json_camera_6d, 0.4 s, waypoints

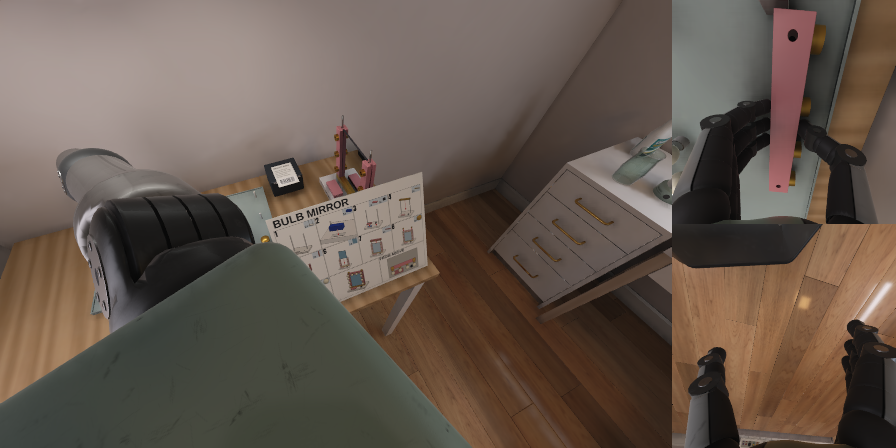R 263 922 700, 8 67 74, 73 -54 42, 126, tips 0 -79 143, 23 77 145, 0 78 144, -23 78 145. L -614 -8 871, 2 63 77, -31 -73 61, 27, tips 0 23 144, 23 -21 147, 0 -21 147, -23 -22 146. Base. Head 49 53. Camera 1486, 0 -60 -80
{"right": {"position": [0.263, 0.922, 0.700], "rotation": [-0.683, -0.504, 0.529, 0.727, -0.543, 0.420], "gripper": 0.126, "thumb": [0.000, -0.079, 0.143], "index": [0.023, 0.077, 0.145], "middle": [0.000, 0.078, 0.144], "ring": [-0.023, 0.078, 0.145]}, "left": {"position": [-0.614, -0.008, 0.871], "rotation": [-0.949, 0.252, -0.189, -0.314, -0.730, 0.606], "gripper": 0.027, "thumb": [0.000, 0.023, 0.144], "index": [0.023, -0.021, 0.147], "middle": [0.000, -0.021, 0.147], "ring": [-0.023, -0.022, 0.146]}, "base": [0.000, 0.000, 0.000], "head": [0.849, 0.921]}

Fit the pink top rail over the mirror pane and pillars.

{"right": {"position": [0.263, 0.922, 0.700], "rotation": [-0.683, -0.503, 0.530, 0.727, -0.544, 0.420], "gripper": 0.126, "thumb": [0.000, -0.080, 0.143], "index": [0.023, 0.077, 0.145], "middle": [0.000, 0.078, 0.144], "ring": [-0.023, 0.078, 0.145]}, "left": {"position": [-0.613, -0.012, 0.866], "rotation": [-0.949, 0.252, -0.189, -0.314, -0.731, 0.606], "gripper": 0.010, "thumb": [0.000, -0.002, 0.134], "index": [0.023, -0.007, 0.142], "middle": [0.000, -0.007, 0.142], "ring": [-0.023, -0.008, 0.142]}, "base": [0.000, 0.000, 0.000], "head": [0.847, 0.921]}
